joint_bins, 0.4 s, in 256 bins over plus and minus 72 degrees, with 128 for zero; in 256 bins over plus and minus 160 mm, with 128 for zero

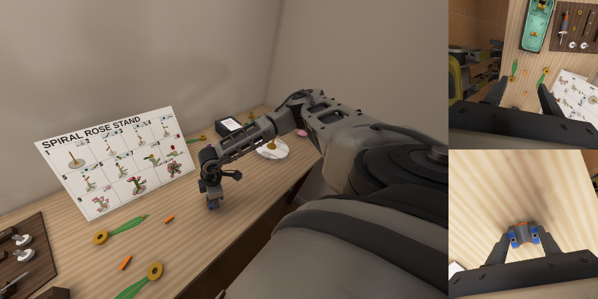R joints 76 51 -111 112 -112 65 1, 358 -212 30, 0 0 -100, -92 40 0, 55. L joints -24 136 41 124 -51 74 -36, 330 200 344, 0 0 -100, 100 0 0, 60. Torso joints 467. Base. Head -40 42. Camera 104 -53 547, 57 -47 -67, -64 -77 0

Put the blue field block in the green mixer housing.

135 133 133 135 135 136 130 103 128 128 128 128 128 128 128 138 128 128 128 128 128 128
